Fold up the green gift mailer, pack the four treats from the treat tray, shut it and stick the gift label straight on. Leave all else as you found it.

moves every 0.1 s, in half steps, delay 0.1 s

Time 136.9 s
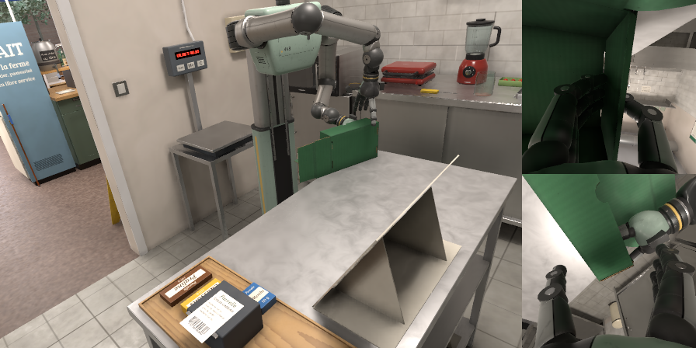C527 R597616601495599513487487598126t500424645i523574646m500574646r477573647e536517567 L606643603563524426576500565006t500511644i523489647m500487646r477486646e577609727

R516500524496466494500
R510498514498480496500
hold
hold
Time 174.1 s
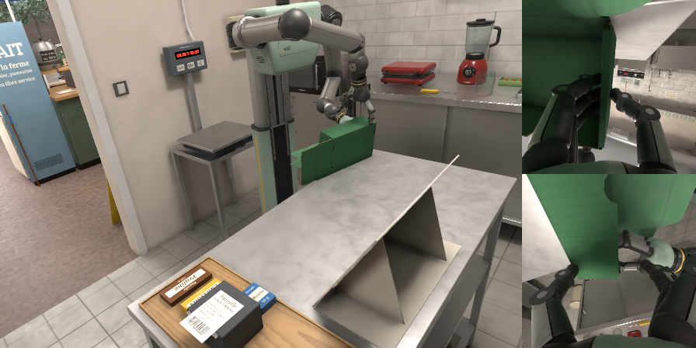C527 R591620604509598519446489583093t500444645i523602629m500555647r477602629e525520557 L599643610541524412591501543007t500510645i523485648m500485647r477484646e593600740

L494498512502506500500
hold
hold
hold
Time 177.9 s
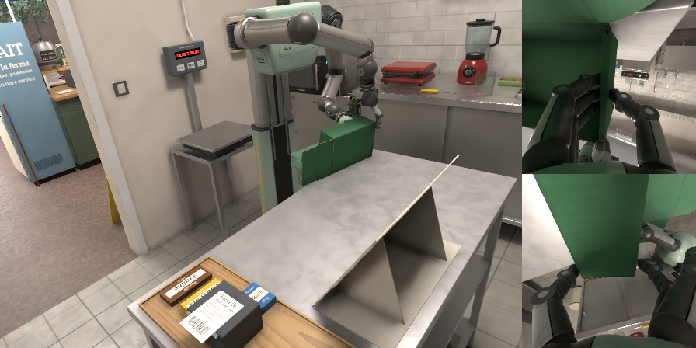C527 R599625604508598520446487583086t500447645i523602629m500551647r477603629e532525562 L598643612538524411592500540004t500508644i523485647m500486647r477486646e595599741

hold
Rt500502500m500496500 Lt500490496m500507498r500503499
Rt500504500m500495500 Lt500492497i500510496m500506498r500502499
Rm500495500 Lt500493497i500509496m500505498
Rm500495500 Lt500493497r500502499
Rt500503500m500495500 Lt500494498r500501500
Rm500495500 Li500508497m500505499
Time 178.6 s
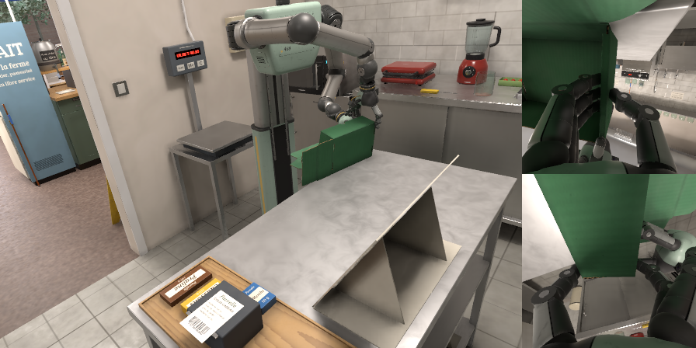C527 R599625604508598520446487583076t500451645i523602629m500545647r477603629e532525562 L598643612538524411592500540005t500508644i523485647m500486647r477486646e595599742

Rt500503500m500500501
Rt500501500i500499501m500496500r500499501 Lt500494498m500504499
Rt500505500i500496504m500490499r500496504
Rt500507500i500494505m500486499r500494505 Lt500495498
Ri500494505m500488499r500494505
Rt500509500i500494505m500487499r500494505
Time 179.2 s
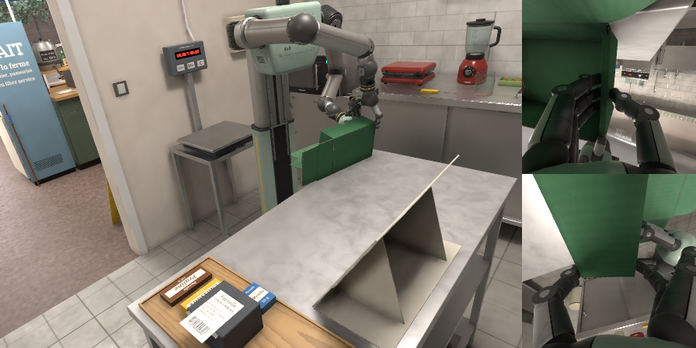C527 R599625604508598520446487583074t500452645i523598633m500543647r477599633e532525562 L598643612538524411592500540005t500508645i523485647m500485647r477485646e595599742

Ri500494505r500494505
Ri500493505r500493505
Rr500494504
hold
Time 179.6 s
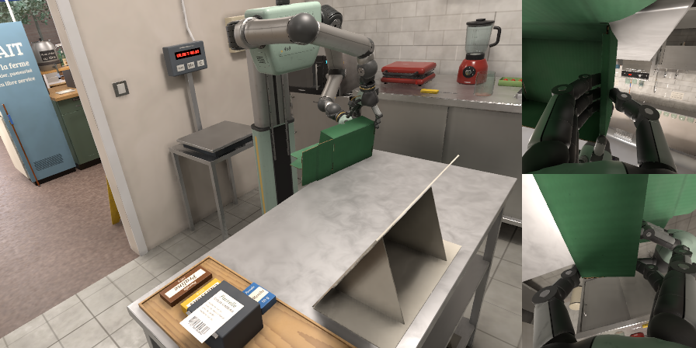C527 R599625604508598520446487583073t500452645i523591639m500543647r477591638e532525562 L598643612538524411592500540005t500508645i523485647m500485647r477486646e595599742

Ri500496502r500495503
Ri500495503r500495503
hold
Ri500495503r500496502
hold
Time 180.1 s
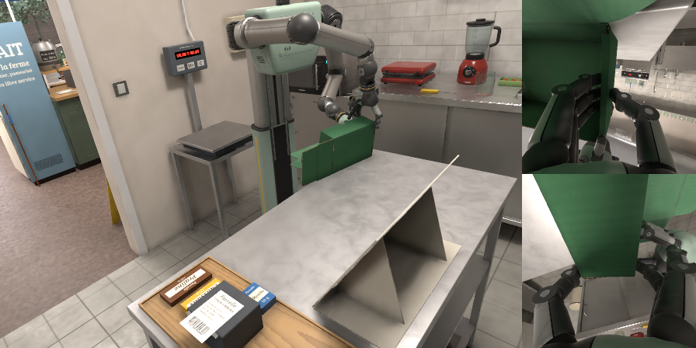C527 R599625604508598520446487583073t500452645i523585642m500543647r477585642e532525562 L598643612538524411592500540005t500508645i523485647m500485647r477486646e595599741

Rt500514499i500499500m500479497r500499500
Rt500522497m500468493r500499500
Rt500522497i500499500m500466492r500498501
Rt500523497i500497501m500465492r500496502
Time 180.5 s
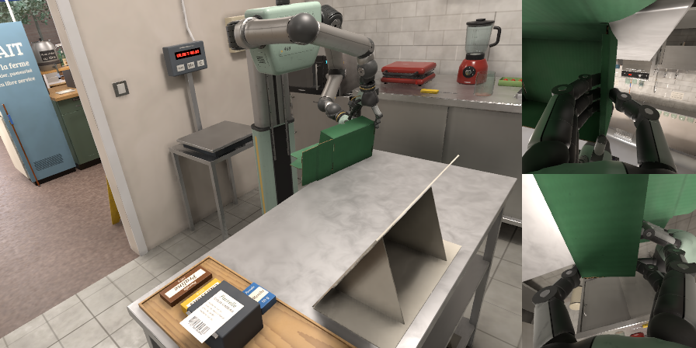C527 R599625604508598520446487584072t500453645i523583643m500542646r477582643e532525562 L598643612538524411592500540005t500508645i523485647m500485647r477486646e595599741

Ri500496502
Rr500497501
hold
hold
Lt500489495i500512495m500509497r500505498
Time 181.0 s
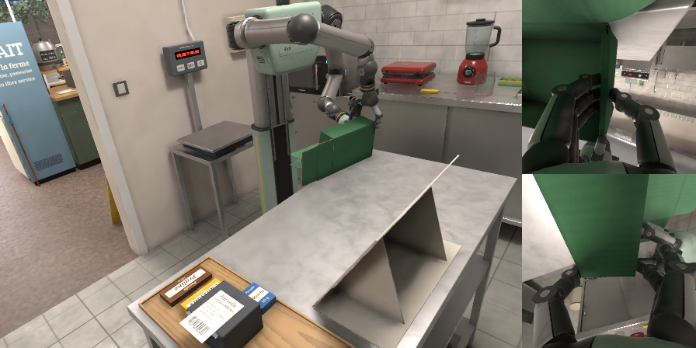C527 R599625604508598520447487584071t500454645i523579645m500542646r477578645e532525562 L598643612538524411592500540005t500508644i523485647m500485647r477486646e595599741

Lt500480489i500517493m500514494r500511496
Lt500475485i500520491m500517493r500513494
hold
Li500520491m500517493r500513495
hold
hold
Rt500530495i500499500m500456487
Rt500531494m500454485
hold
Rt500531494
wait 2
Lt500480490i500518492m500514494r500510496
Lt500484492i500516493m500513495r500508497
Lt500486493i500515493m500511495r500507497
Lt500487494i500514494m500510496r500506498
Lt500489495i500513494r500505498
Lt500490496i500513495m500509497
Lr500505498
Lt500491496i500512495
Lt500492497i500511496m500508497r500504499
Lt500494498i500510496m500507497r500503499
Lt500495498i500509496r500502499
Li500508497m500506498
Lt500496498m500505498r500501499
hold
Lt500496499
hold
Lr500501500
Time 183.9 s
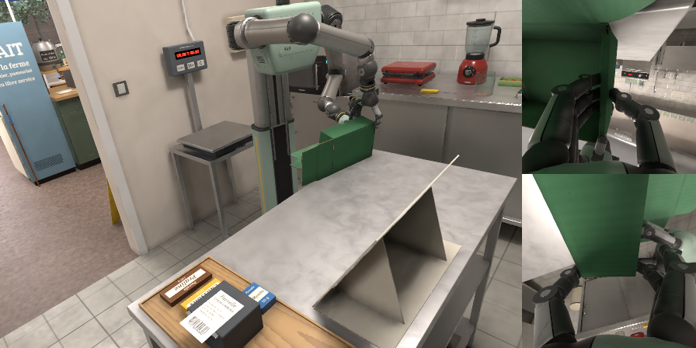C527 R599625604508598520447487584070t500454645i523578645m500542646r477578645e532525562 L598643612538524411592500540005t500508645i523485647m500485647r477485646e595599741

Lt500497499i500507497m500504499
hold
Lt500498499i500506498r500501500
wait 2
Li500506498m500504499r500501500
hold
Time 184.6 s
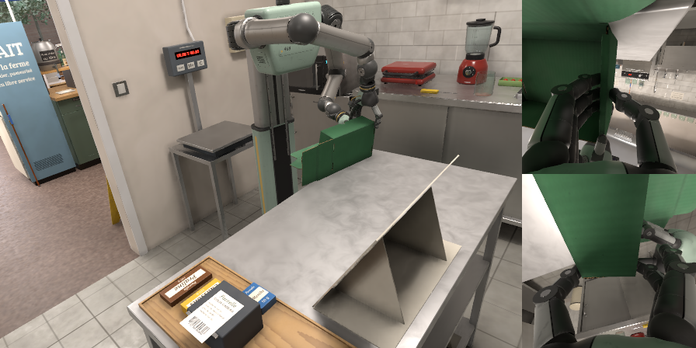C527 R599625604508598520447487584070t500454645i523578645m500542646r477578645e532525562 L598643612538524411592500540006t500508645i523484648m500485647r477485646e595599741

Lr500500499
hold
Lt500499500
hold
R496498502 Lr500500501
R494498504498498498500 L498500502
R492498506496498496500 L496500504
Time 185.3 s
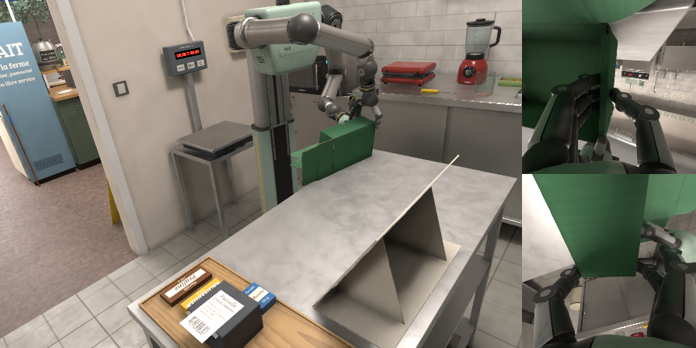C527 R599625605508598520447487584070t500454645i523578645m500542646r477578645e532525562 L598643612538524411592500540006t500509645i523484648m500485647r477484646e595599741

R492500508494498496500 L496502506
R492500508494500496500 L496502506
R492500508494500496500 L496502504
R492500508 L496502504
